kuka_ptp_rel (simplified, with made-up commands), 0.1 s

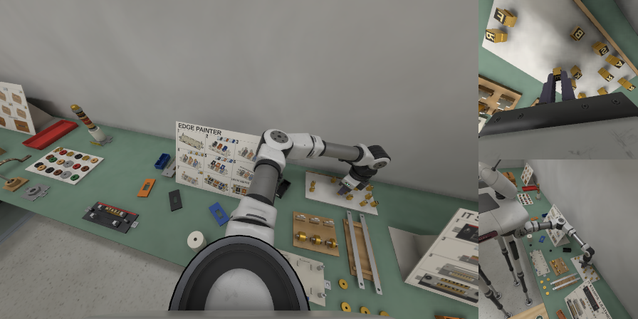R joints 11 87 100 81 91 79 53, 609 -459 52, 0 0 -100, 57 -82 0, 12. Torso joints 668. Base. Head 0 49. Camera 249 0 677, 66 0 -75, 0 -100 0

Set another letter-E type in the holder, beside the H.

PTP_REL {A1 -3.47, A2 1.40, A3 -0.66, A4 5.07, A5 -0.61, A6 0.67, A7 -4.77}
GRIP(0.0)
